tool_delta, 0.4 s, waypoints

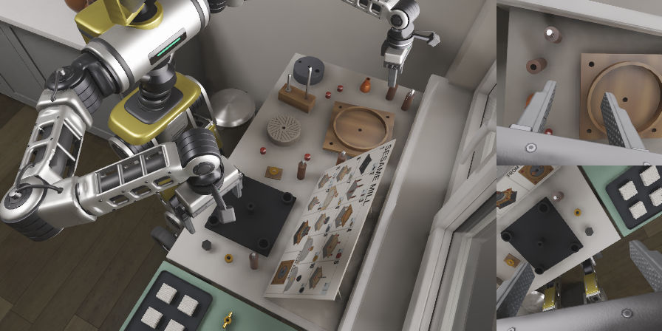R -95 713 346, 0 100 1, -75 1 -66, 110. L 413 861 850, 16 98 -9, -50 0 -87, 53. Base. Camera 1033, -3 85 53, 100 3 0

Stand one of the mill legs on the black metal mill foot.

R504503504500501501500 L533445562502509493500 B500500500
